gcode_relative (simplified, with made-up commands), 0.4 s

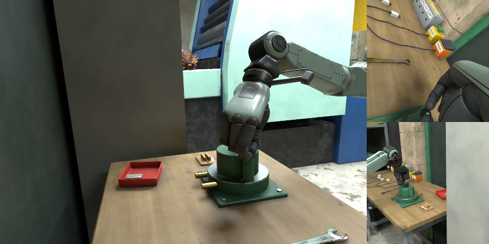R 692 156 913, 8 -7 -99, 69 73 1, 3, tips 22 38 128, 25 68 131, 8 53 89, -13 49 80. Camera 896 642 1110, -14 -97 -21, -99 15 -5

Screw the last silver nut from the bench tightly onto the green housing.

G91 G1 X-0.7 Y-2.1 Z0.6 A0.0 B-0.2 C-29.2 S0.6
M100 (thumb) 0.9 7.0 -2.0
M100 (index) 0.9 -2.9 -2.8
M100 (middle) 0.1 -0.1 -4.2
M100 (ring) 0.0 0.1 -4.0
